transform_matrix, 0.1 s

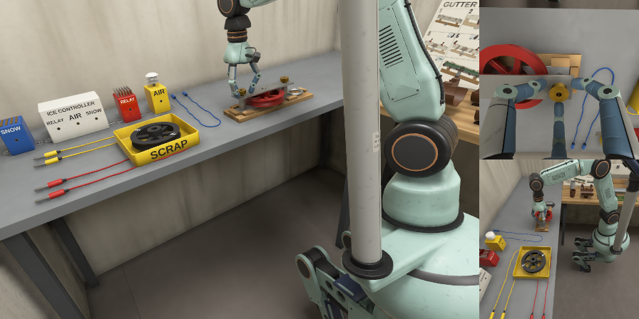R 479 187 887, 0 0 -100, 36 93 0, 46, tips 0 -31 146, 27 15 147, -27 15 147. Base. Camera -332 548 1180, 78 -32 -53, -42 -90 -8
matrix: -0.934 0.357 -0.002 0.479 0.357 0.934 0.002 0.187 0.002 0.002 -1.000 0.887; gripper: 0.046; thumb: 0.000 -0.031 0.146; index: 0.027 0.015 0.147; middle: -0.027 0.015 0.147
base: 0.000 0.000 0.000

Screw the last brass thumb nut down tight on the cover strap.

matrix: -0.996 -0.089 -0.003 0.479 -0.089 0.996 0.001 0.187 0.002 0.002 -1.000 0.887; gripper: 0.032; thumb: 0.000 -0.020 0.147; index: 0.022 0.013 0.147; middle: -0.022 0.012 0.147
